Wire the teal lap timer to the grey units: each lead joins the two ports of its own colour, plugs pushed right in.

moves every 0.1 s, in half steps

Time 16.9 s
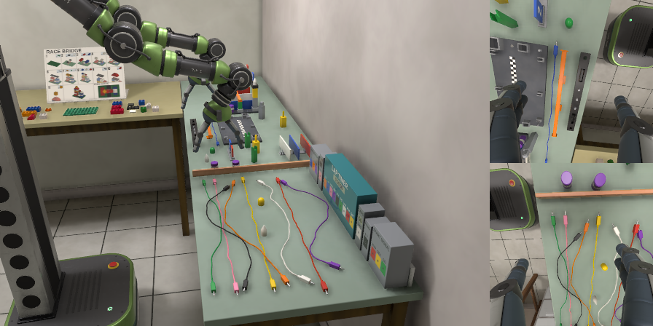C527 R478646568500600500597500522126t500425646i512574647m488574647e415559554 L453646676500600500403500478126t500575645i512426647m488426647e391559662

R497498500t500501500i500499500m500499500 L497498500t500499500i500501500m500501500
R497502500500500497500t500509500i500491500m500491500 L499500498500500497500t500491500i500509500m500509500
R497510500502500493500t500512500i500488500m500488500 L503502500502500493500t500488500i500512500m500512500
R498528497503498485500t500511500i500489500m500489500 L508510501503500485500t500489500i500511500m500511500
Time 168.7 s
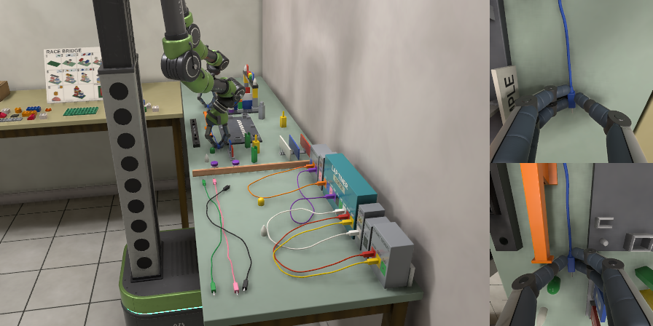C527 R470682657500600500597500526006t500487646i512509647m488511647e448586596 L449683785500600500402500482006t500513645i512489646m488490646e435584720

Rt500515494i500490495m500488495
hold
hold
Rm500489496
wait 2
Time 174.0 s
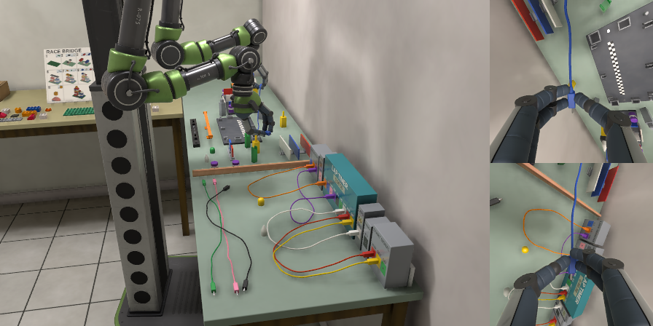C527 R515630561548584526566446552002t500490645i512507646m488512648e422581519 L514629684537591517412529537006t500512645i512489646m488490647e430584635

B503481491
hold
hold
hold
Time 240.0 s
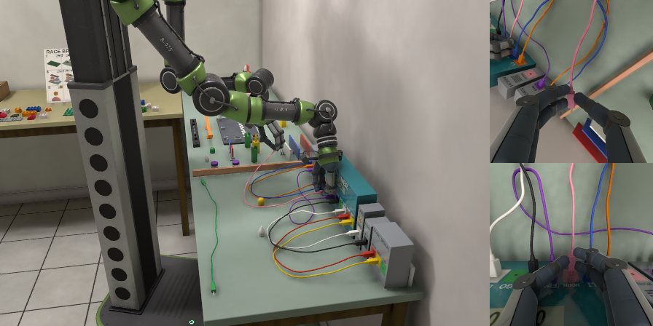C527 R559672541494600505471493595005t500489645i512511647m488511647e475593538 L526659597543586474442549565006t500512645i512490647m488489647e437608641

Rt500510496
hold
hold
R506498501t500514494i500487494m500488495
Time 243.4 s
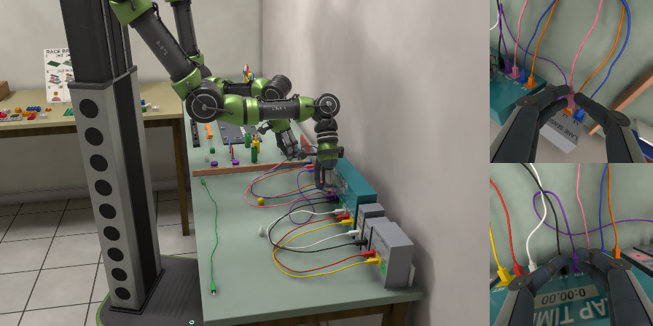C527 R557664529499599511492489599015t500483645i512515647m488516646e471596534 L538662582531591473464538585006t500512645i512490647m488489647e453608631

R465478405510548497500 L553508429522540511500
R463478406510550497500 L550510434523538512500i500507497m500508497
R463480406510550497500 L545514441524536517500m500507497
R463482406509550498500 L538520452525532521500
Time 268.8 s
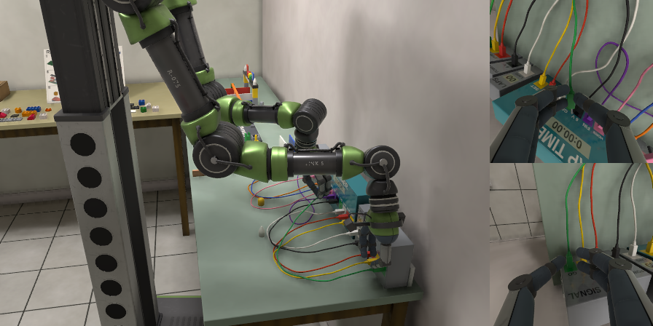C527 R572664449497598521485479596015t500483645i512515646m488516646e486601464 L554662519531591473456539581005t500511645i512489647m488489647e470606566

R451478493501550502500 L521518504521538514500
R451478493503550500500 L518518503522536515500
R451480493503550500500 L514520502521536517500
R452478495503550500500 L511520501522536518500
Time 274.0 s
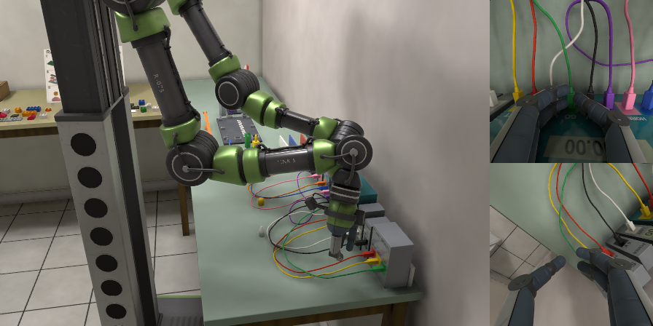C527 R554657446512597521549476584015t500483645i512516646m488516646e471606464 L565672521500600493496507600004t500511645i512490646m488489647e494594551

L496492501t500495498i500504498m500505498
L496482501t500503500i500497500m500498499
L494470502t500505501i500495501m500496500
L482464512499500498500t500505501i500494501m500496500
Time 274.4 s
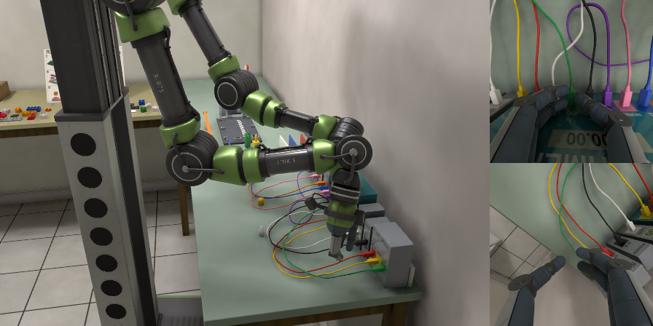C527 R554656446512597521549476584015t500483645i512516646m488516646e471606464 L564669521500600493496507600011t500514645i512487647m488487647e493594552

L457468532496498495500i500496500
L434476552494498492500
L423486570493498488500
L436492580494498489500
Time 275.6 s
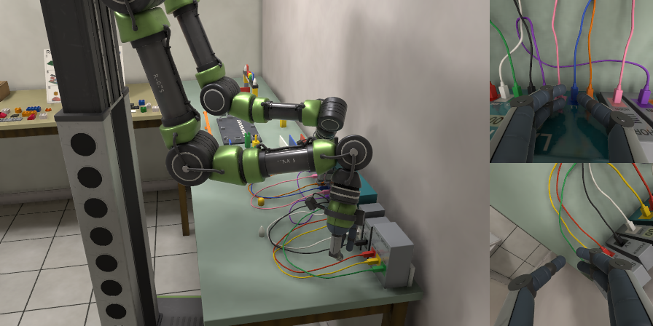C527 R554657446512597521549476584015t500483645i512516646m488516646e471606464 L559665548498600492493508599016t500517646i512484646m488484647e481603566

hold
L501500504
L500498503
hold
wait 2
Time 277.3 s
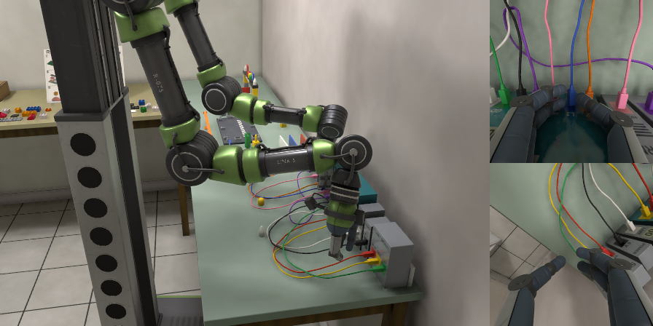C527 R554656446512597521549476584015t500483645i512516646m488516646e471606464 L560671549498600493493507599014t500515645i512484646m488484647e482603566

hold
L497508502
Lt500504502
Lt500505502m500497501
Lt500506502
Lt500507502m500496501
Lt500504501i500504500m500503501
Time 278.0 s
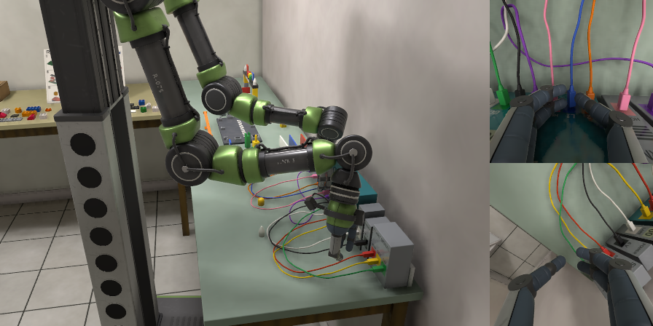C527 R554657446512597521549476584015t500483645i512516646m488516646e471606464 L560672549499600493493507599011t500513644i512484646m488487646e482603566

Lt500503501
Li500504500m500503500
Li500505500m500505500
Lm500505500
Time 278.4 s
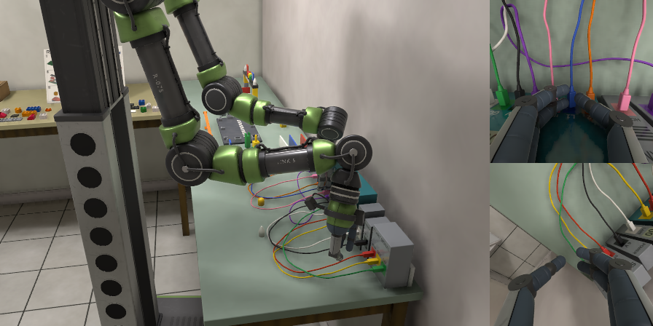C527 R554657446512597521549476584015t500483645i512516646m488516646e471606464 L560672549499600493493507600006t500513644i512489647m488490647e482603566

Li500505500m500500499
Lt500503501i500501500m500502499
Lt500498500i500503499m500505498
Lt500497499i500503498
hold
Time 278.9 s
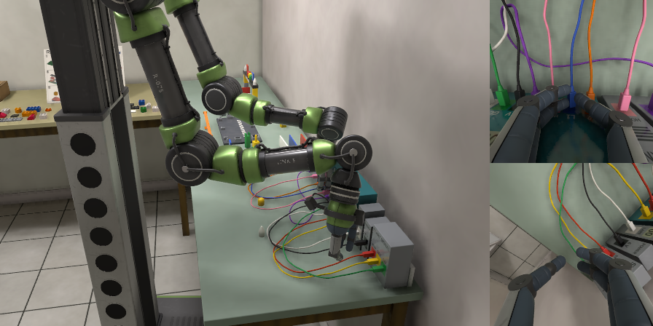C527 R554657446512597521549476584015t500483645i512516646m488516646e471606464 L560672549499600493493507600005t500512644i512491646m488491647e482603566

hold
L500502503
L505502503
L511500504
L518500506
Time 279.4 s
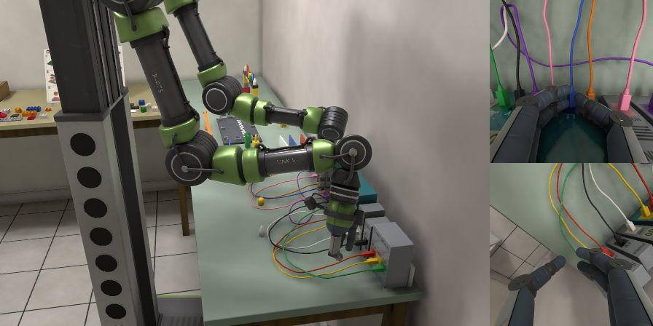C527 R554656446512597521549476584015t500483645i512516646m488516646e471606464 L560672549498600493493507600005t500512644i512490646m488490647e483602566

L523500507
L527498509i500504499
L529498507
L529498507
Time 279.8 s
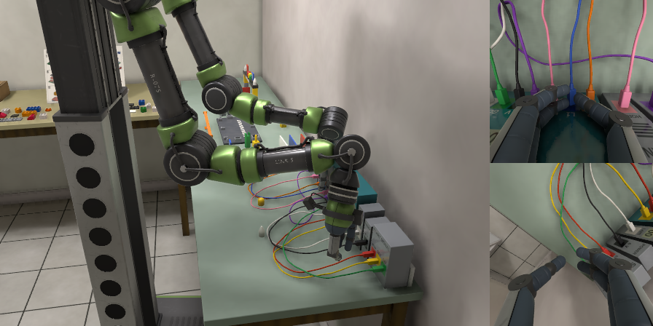C527 R554656445512597521549476584015t500483645i512516646m488516646e471606464 L561672549499600493494507600005t500512644i512489647m488490647e483602566

L529498507
hold
L523498507
L517500505
L508500504
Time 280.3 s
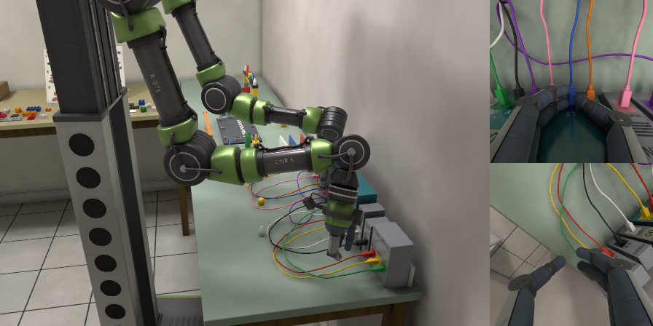C527 R554656445512597521549476584015t500483645i512516646m488516646e472606464 L561672549500600493495507600005t500512643i512489647m488490647e483602566

L500502503
L494502502
L491502502
L491502502
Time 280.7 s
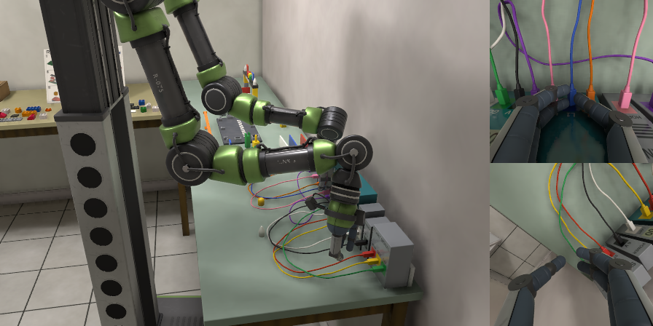C527 R555657446512597521549476584015t500483645i512516646m488516646e472606464 L561672549500600493494507600005t500512643i512490647m488491647e482603566

hold
hold
hold
hold
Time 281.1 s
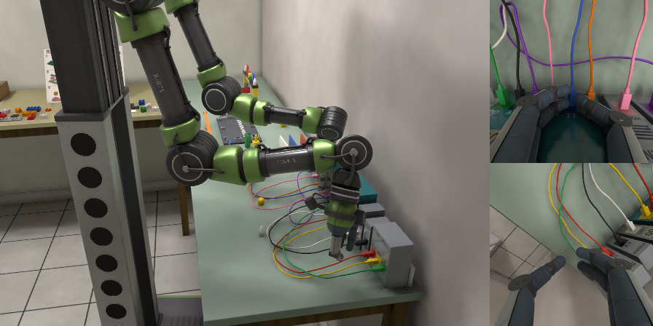C527 R554657446512597521549476584015t500483645i512516646m488516646e471606464 L560672549499600493493507600004t500512643i512490646m488491647e482603566

hold
L498498501500500500500
hold
hold
Lt500499500m500505498
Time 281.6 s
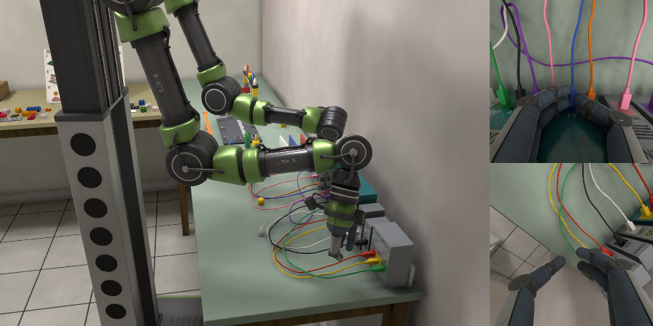C527 R554657446512597521549476584015t500483645i512516646m488516646e471606464 L560672549499600493493507600004t500512644i512491646m488492646e482603566

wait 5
Lt500499500i500501499m500502499
Lt500501500i500501500m500501500
Lt500502500i500498500m500498500
Li500498500m500498500
Lt500502500
hold
L496500501
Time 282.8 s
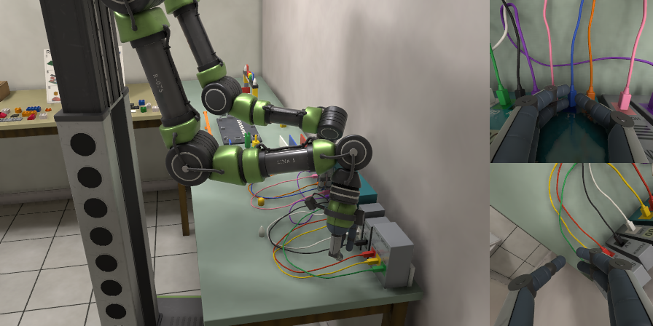C527 R554657446512597521549476584015t500483645i512516646m488516646e471606464 L560672549499600493493507600007t500514643i512489646m488490647e482603566

L493502501
L490504500500498503500
L488504502t500502501
hold
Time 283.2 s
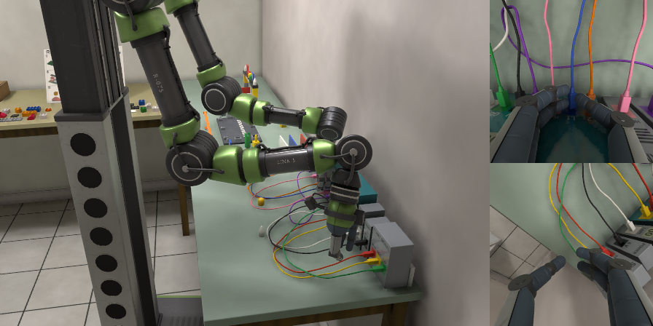C527 R554656446512597521549476584015t500483645i512516646m488516646e471606464 L559672549498600493492507599007t500513643i512489646m488490646e482603566

hold
L494502502t500503501
hold
Lt500504501
hold
Lt500506502i500503500
Lt500505502i500504500
Li500504500
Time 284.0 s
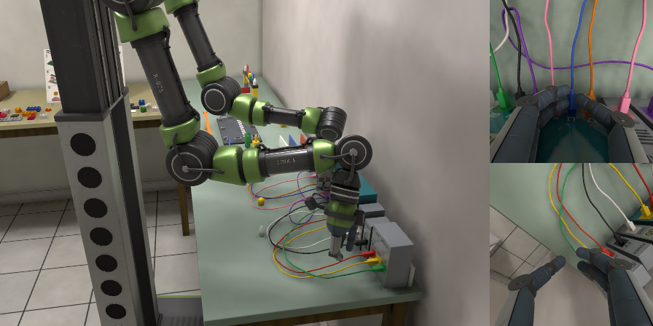C527 R554657446512597521549476584015t500483645i512516646m488516646e471606464 L559672548498600493492507599007t500514643i512491646m488490646e481603566

Li500504500
Lt500501501i500502499m500503499
Lt500499500i500502499m500504499
Lt500498500i500503499
Li500503499m500504499
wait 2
L500502503
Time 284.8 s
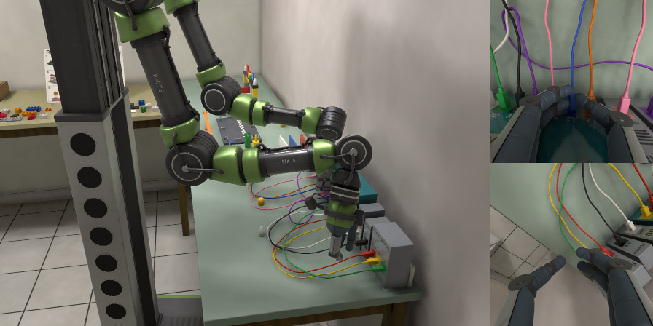C527 R554657446512597521549476584015t500483645i512516646m488516646e471606464 L559672549498600493492507599004t500513644i512493646m488491646e481603566

L504502505
L511502504
L518502506
L523500507
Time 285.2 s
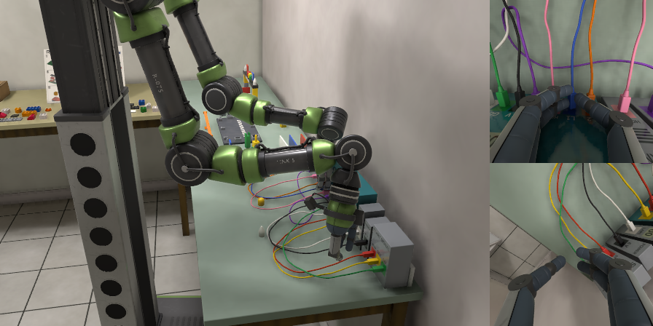C527 R554656446512597521549476584015t500483645i512516646m488516646e471606464 L560672549498600493492507599004t500513644i512493646m488491646e483602566

L525502508
L525500508
L527500509
hold
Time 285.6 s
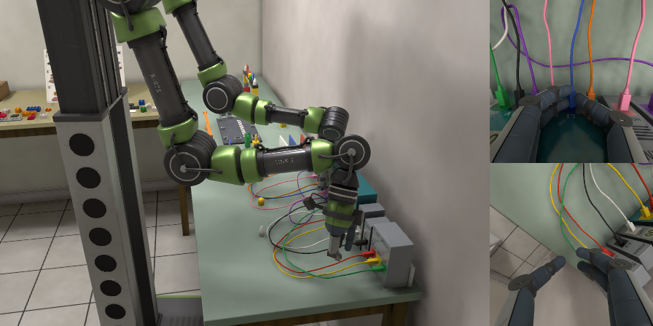C527 R554656445512597521549476584015t500483645i512516646m488516646e471606464 L560672549497600493493507600004t500512644i512492646m488490647e484602566

Lt500499500m500505498
Li500505498
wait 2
L521500507
L515500506
L505502503
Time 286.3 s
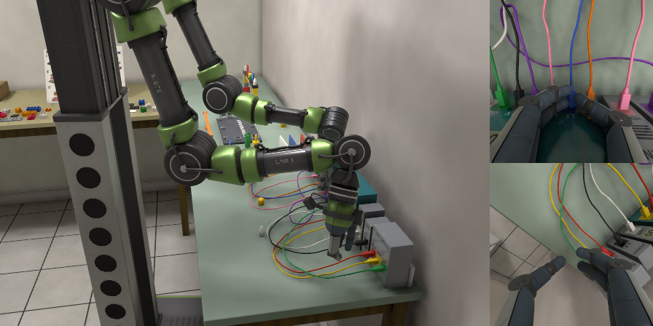C527 R554656445512597521549476584015t500483645i512516646m488516646e472606464 L560672549497600493494507600004t500512644i512492646m488490646e484602566

L497502502499498498500
L491502502
L488502502
hold
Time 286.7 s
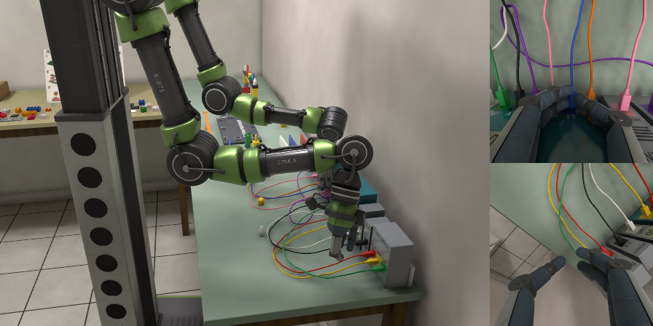C527 R555657446512597521549476584015t500483645i512516646m488516646e472606464 L560672549499600493493507600004t500512644i512493646m488491646e482603566

hold
hold
L493502503
hold
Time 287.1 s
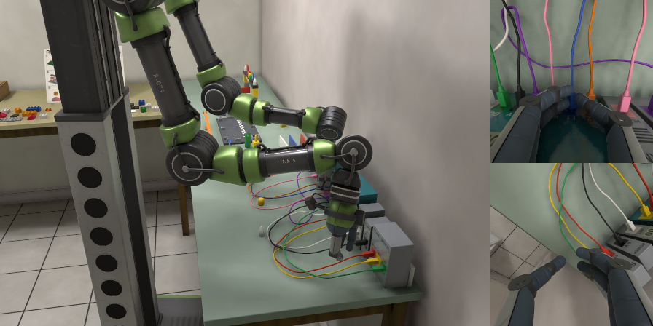C527 R554657446512597521549476584015t500483645i512516646m488516646e471606464 L559672549499600493493507599003t500512644i512494646m488491646e481603566

hold
L495498504i500501500m500503499
L495494504t500502501i500497501m500499500
L495482504t500504501i500491501m500495500
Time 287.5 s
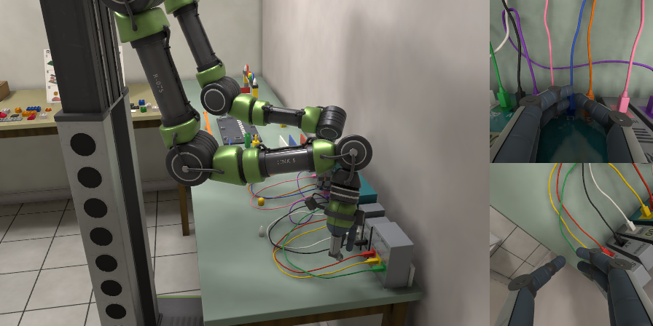C527 R554657446512597521549476584015t500483645i512516646m488516646e471606464 L559671549498600493493507599004t500513644i512494646m488490646e481603566

L497472502t500504502i500490501m500494501
L498462501t500503501m500494500
L497462500m500497500
L499472498
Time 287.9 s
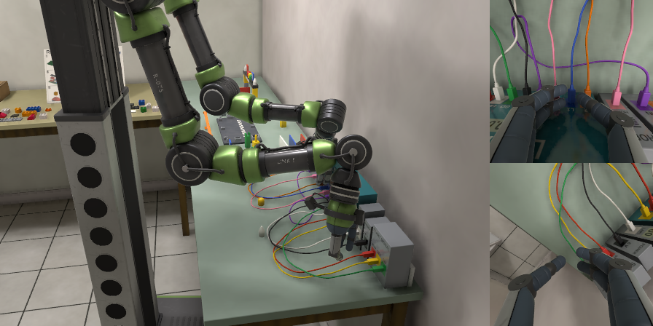C527 R554656446512597521549476584015t500483645i512516646m488516646e471606464 L559667549498600493493507599014t500516645i512485647m488485646e480603567

hold
L498494501
hold
hold
hold
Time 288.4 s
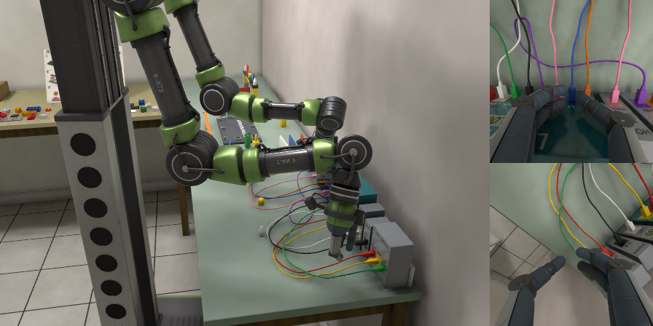C527 R554656446512597521549476584015t500483645i512516646m488516646e471606464 L559665549498600493493507599015t500516645i512485647m488485646e480603567

Rt500491500i500509500m500509500 L491496502499498498500t500509500i500491500m500491500
Rt500483500i500517500m500517500 L481494502498494494500t500517500i500483500m500483500
Ri500516500 L467490503494492487500t500516500i500484500m500484500
L454484503492488481500
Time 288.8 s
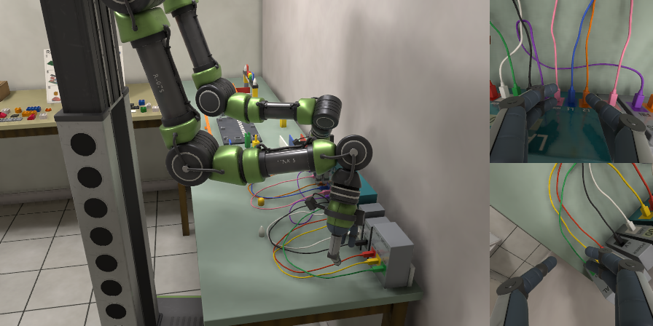C527 R554657446512597521549476584045t500468646i512530647m488530646e471606464 L556664549503600491490509599045t500532646i512470647m488470646e477604568

L440478505488484476500
Rm500502500 L428474506486480473500
L417472508485478471500
L409470508483476473500
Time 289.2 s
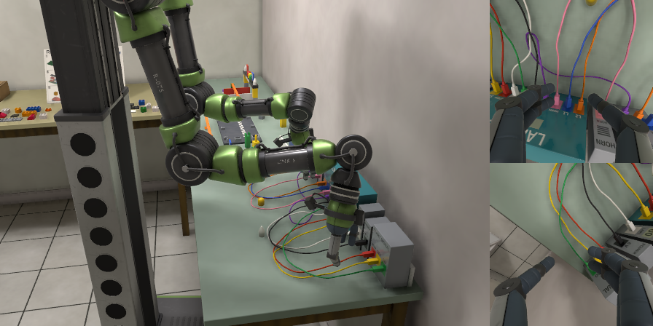C527 R554656446512597521549476584050t500466645i512533647m488533646e471606464 L545660550520597485481519596050t500534646i512467647m488467646e460608574

L404468508482476474500
L404466508481476477500
L411468507483478483500
L423472506484480487500
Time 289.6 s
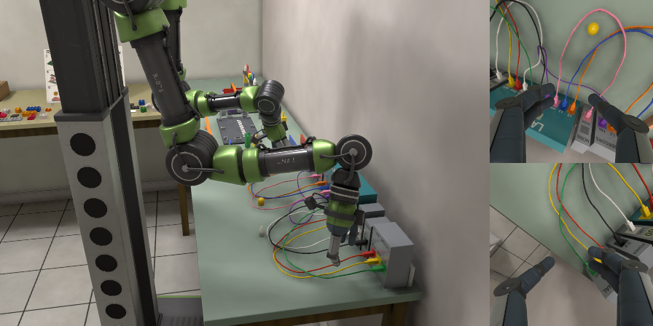C527 R554656446512597521549476584050t500466645i512533647m488533646e471606464 L532655550533592480473530592050t500534646i512467647m488467646e441608583

L443480505488486492500
L460486504491490495500
hold
L490496500
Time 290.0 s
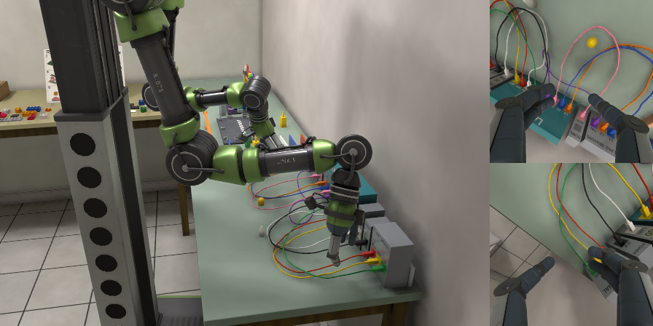C527 R554656446512597521549476584050t500466645i512533647m488533646e472606464 L524652551539589477468536587050t500534646i512467647m488467646e432607588

hold
hold
hold
hold
